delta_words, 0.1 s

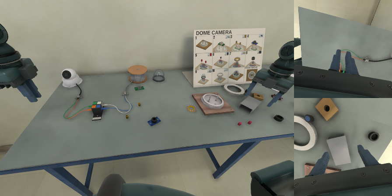R 498 343 407, -1 100 0, 57 0 -82, 76. L -403 271 330, 0 100 -1, -13 1 99, 14. Base. Head -14 40. Camera 400, 0 64 77, 100 0 0

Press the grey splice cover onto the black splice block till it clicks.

R left 1 down 3 tipaway 0 E501499
